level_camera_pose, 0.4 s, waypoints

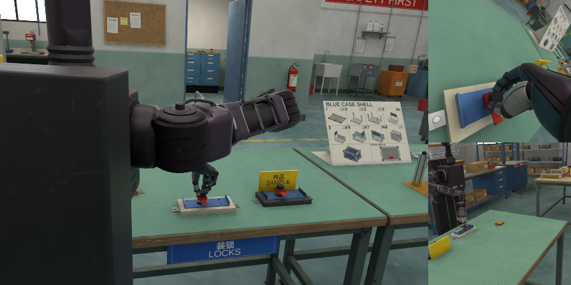R -15 444 916, -1 100 0, 59 0 81, 18, tips 12 24 104, 20 54 105, 6 55 105, -8 36 47, -18 35 42. Base. Camera 504, 2 30 95, 100 -5 0
R496611479499600500559500581018t500500500i500500500m500500500r500500500l500500500 B500500500

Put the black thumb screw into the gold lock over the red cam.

R497611479501600500599500512003t504517494i498489497m499491497l501499501
